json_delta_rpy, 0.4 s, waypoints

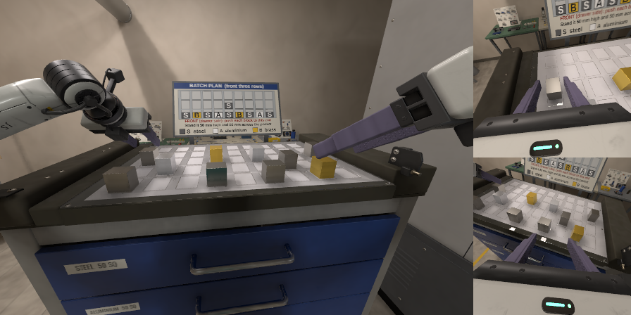R 437 -173 374, 76 31 -57, 38 -93 0, 82. L 661 312 326, 81 12 -57, 15 -99 0, 60. Base. Head 2 19. Camera 163 3 447, 95 3 -33, 3 -100 0

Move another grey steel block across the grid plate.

{"right": {"position": {"x": 0.1, "y": -0.2, "z": -0.1}, "rotation": {"roll": 0.0, "pitch": 0.1, "yaw": 0.1}}, "left": {"position": {"x": 28.1, "y": 3.4, "z": -48.9}, "rotation": {"roll": 0.0, "pitch": -0.1, "yaw": 0.0}}, "base": {"forward": 0.0, "left": -0.1, "turn_left": 0.0}, "head": {"pan": -0.1, "tilt": 0.0}}
